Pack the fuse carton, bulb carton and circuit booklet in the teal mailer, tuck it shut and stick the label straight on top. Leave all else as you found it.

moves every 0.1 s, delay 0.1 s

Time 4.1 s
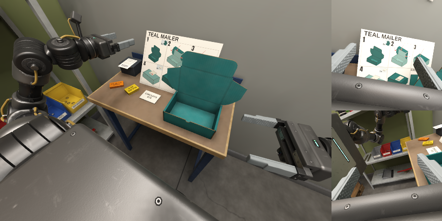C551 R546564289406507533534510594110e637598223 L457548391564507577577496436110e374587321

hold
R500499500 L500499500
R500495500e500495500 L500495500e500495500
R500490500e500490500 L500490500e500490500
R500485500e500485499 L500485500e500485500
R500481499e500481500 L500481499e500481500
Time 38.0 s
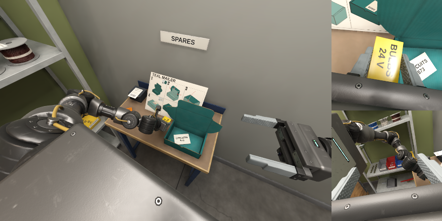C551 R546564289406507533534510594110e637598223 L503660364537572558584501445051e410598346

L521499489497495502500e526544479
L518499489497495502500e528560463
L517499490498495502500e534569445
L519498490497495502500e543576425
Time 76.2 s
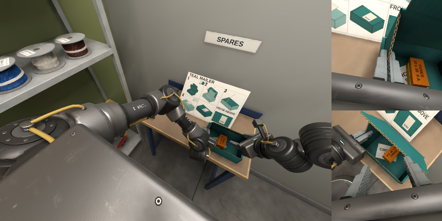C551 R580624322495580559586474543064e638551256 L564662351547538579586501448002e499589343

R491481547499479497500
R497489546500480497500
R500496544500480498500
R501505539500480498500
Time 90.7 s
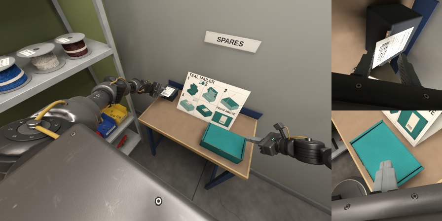C551 R605644328460571558582500558000e646572231 L497668444563564544535426557044e440589360

hold
L501500502501500499496
hold
L501500503501500499496
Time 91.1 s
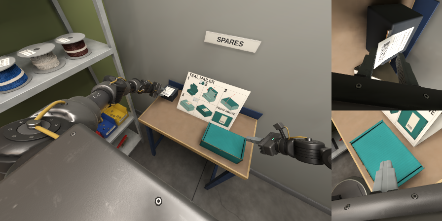C551 R605644328460571558582500558000e646572231 L497668444563564544535426557037e440589360

hold
L502501501500500500496
hold
L500500499500500500496
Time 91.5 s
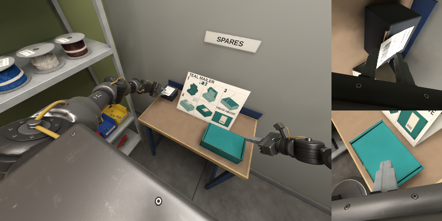C551 R605644328459571558582500558000e646571230 L497669444563564544535426557030e440589359

hold
L499500500500500500496
hold
L500500500500500500496
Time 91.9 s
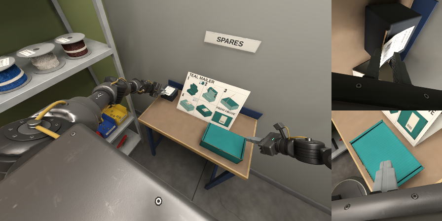C551 R605644328459571558582500558000e646572231 L497668444563564544535426557021e441590359

hold
L500499499500500500496
hold
L500500500500500500496
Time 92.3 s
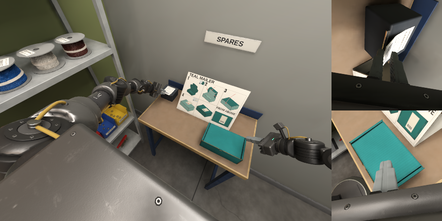C551 R605644328459571558582500558000e646571231 L497668444563564544535426557013e440589359

hold
L500500500500500500497
hold
L499500498500500501497
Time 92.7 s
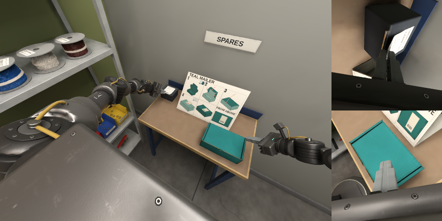C551 R605644328459571558582500558000e646572230 L497668444563563544535425557003e441589359

L499500498
hold
hold
hold
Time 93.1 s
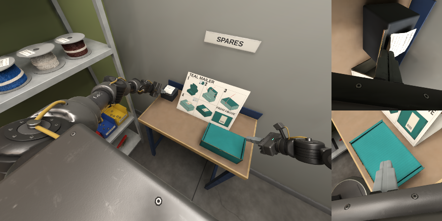C551 R605644328459571558582500558000e646572231 L497668444563563545534425556000e440589359

L499503499
hold
hold
L499497500
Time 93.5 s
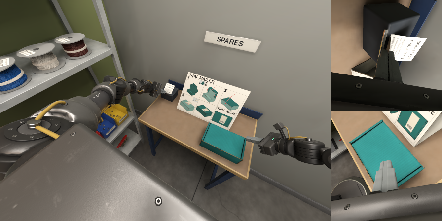C551 R605644328459571558582500558000e646572231 L497668444563563545535425556000e440589359

L500490500
L500481501
L501475501
L501465499e480468509
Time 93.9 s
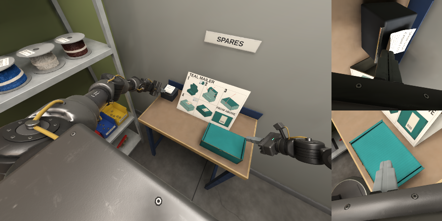C551 R605644328459571558582500558000e646571230 L497663444563564545535426557000e436583361

L503456495e474461508
L508458480e466460504
L514469462499499500500e465468500
L520483449
